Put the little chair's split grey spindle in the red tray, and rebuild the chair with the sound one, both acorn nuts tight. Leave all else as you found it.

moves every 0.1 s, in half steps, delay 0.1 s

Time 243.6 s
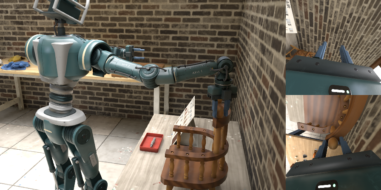C518 R579607518501600501595499532040e507567533 L501579726596500471500400500044e382555713

R500500500500376500500e497494497
R498500501500374500500
R500500500499374498500
R500500500499376498500
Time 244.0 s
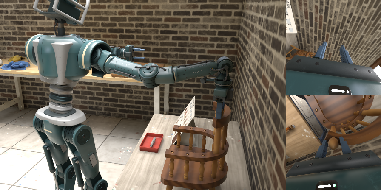C518 R579607518501600501534498594040e507566532 L501579726596500471500400500044e382555713

R500500500500376500500
R500500500500376500500e500490497
R500500500500374500500
R500500500499374498500
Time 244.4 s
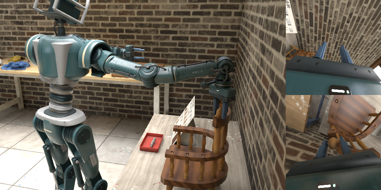C518 R579607518501600502448499585040e507566532 L501579726596500471500400500044e382555713

R500500500499374498500
R500500500497376500500
R500500500498374501500
R500500500500374500500
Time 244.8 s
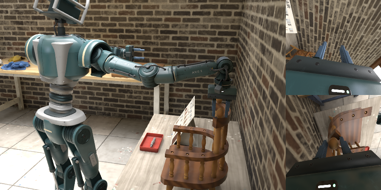C518 R579607518501600501400501501040e506565532 L501579726596500471500400500044e382555713

R500500500500374500500
R500500500500376500500e497494497
R500500500500382500500
R500500500499424498500
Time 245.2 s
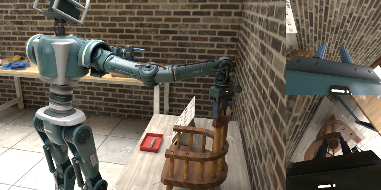C518 R579607518500600501436501423040e506564531 L501579726596500471500400500044e382555713

hold
R500500500500496500500
hold
hold
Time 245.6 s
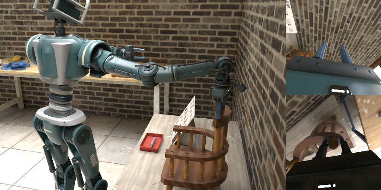C518 R579607518501600501446501416040e506565531 L501579726596500471500400500044e382555713

R500500500500500500460
hold
hold
hold
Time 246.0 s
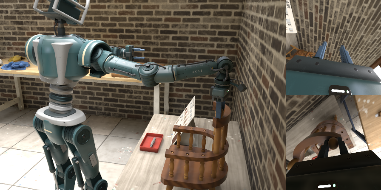C518 R579607518501600501446501416029e506565531 L501579726596500471500400500044e382555713

R500500500500508500500
R500500500500550500500
R500500500500596500500
R500500500500620500500
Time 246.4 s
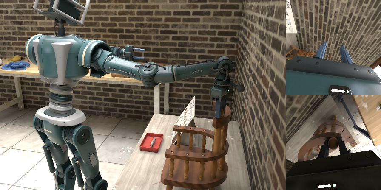C518 R579607518501600501421501439029e506565531 L501579726596500471500400500044e382555713

R500500500500624500500e502496499
R500500500500624500500
R500500500500626500500
R500500500502626499500
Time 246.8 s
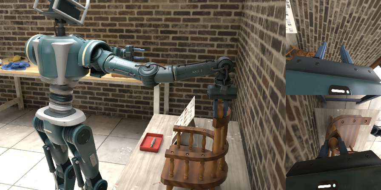C518 R579607518501600501401500512029e506565531 L501579726596500471500400500044e382555713

R500500500502624499500
R500500500500626500500
R500500500500626500500
R500500500500626500500e500498500
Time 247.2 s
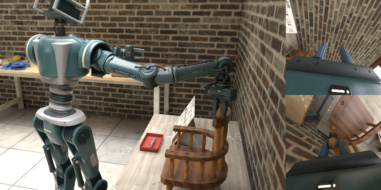C518 R579607518501600501448500585029e506566532 L501579726596500471500400500044e382555713

R500500500502624499500
R500500500502626499500
R500500500503626500500
R500500500503626500500
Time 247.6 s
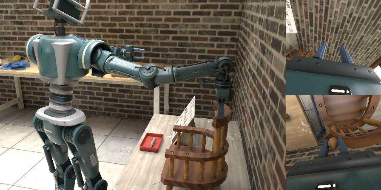C518 R579607518501600501534499594029e506566532 L501579726596500471500400500044e382555713

R500500500502626499500
R500498500502628499500e499502498
R500498500502628499500
R500498500502628499500
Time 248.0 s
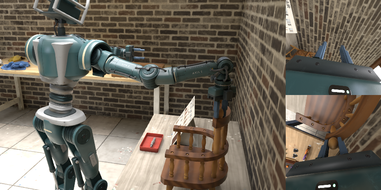C518 R579608518500600501595499532029e507567532 L501579726596500471500400500044e382555713

R500498500502626499500
R500498500500628500500
R500500500500628500500e502498499
R500500500500628500500
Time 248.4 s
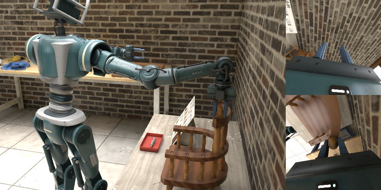C518 R579608518500600501578500438030e507568533 L501579726596500471500400500044e382555713

R500500497500620500500
R502500499502578499500
R502500499500534500500
hold
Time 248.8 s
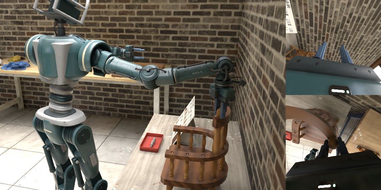C518 R579608518501600502533501406029e507568533 L501579726596500471500400500044e382555713

hold
R502500499499524498500
R502500499500544500500
R500500500500538500500
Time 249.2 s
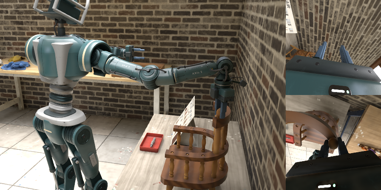C518 R579608518501600501518501402029e507568533 L501579726596500471500400500044e382555713

hold
R499500498
hold
R499500498500502500517
hold
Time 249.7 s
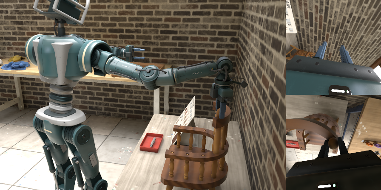C518 R579608518501600501511501401029e507569533 L501579726596500471500400500044e382555713

hold
hold
R501498502
R501488502500494500500
